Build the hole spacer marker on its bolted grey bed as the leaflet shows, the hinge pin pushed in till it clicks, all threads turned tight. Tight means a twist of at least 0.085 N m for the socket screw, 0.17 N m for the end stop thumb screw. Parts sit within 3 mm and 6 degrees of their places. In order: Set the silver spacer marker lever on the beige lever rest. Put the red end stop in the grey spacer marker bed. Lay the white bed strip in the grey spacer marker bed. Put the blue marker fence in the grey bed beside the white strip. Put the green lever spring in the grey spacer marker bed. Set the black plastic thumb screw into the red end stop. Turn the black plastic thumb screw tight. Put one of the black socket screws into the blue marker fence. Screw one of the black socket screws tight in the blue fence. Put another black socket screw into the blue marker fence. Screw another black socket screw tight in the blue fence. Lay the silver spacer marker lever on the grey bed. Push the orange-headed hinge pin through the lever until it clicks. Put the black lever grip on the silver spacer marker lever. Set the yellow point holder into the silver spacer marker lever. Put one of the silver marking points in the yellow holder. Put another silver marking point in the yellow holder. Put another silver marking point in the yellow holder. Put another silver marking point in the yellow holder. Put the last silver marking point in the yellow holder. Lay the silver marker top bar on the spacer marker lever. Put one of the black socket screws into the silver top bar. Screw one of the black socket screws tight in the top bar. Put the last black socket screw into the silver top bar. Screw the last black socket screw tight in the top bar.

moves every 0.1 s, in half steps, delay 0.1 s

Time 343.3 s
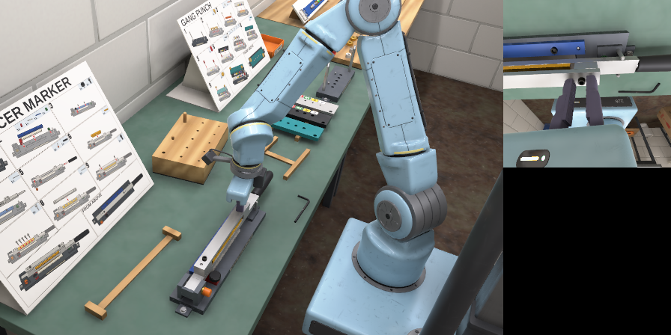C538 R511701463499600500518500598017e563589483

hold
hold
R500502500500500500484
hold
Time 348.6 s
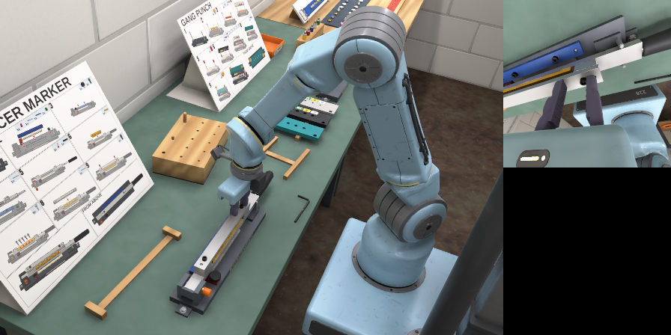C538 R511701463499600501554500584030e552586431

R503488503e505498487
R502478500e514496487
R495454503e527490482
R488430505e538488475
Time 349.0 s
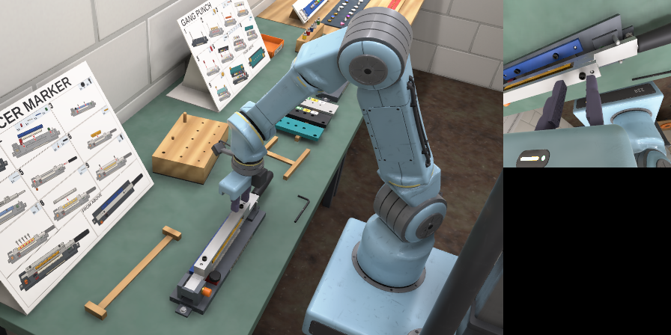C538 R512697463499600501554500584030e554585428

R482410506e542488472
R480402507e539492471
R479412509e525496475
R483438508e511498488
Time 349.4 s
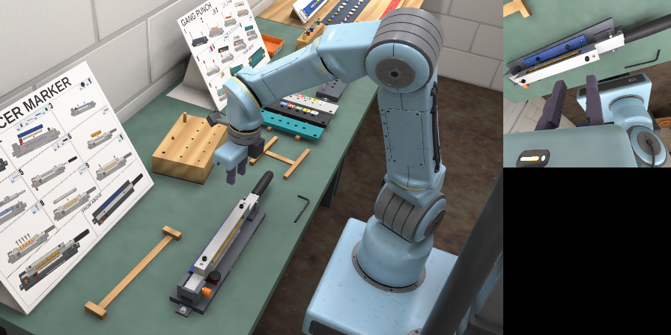C538 R508677464499600501554500584030e563583423

R488466505
hold
hold
hold
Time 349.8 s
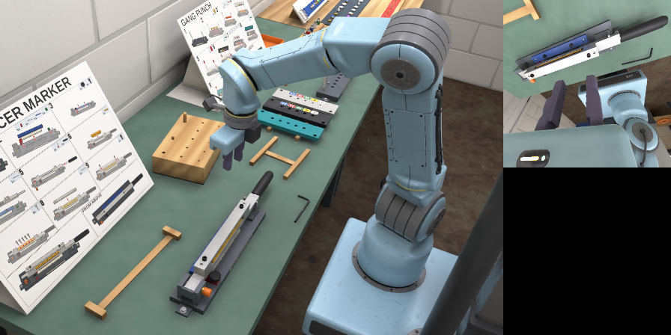C538 R506670465499600501554500584030e565582421

hold
hold
hold
hold
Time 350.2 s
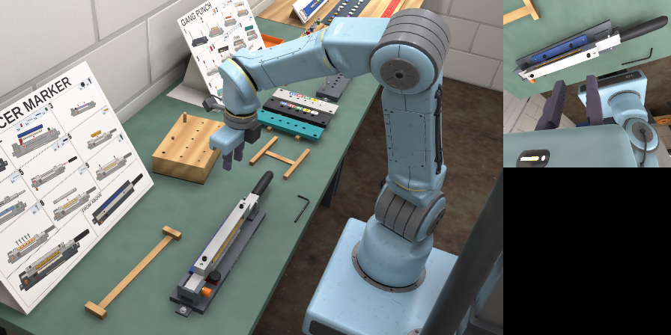C538 R506671465499600501554500584030e565582421

hold
hold
hold
hold
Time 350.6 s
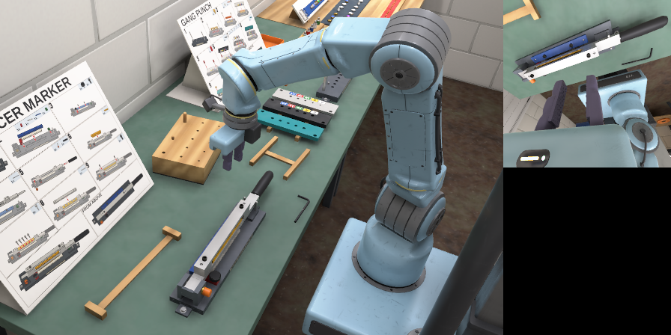C538 R506671465499600501554500584030e565582421

done
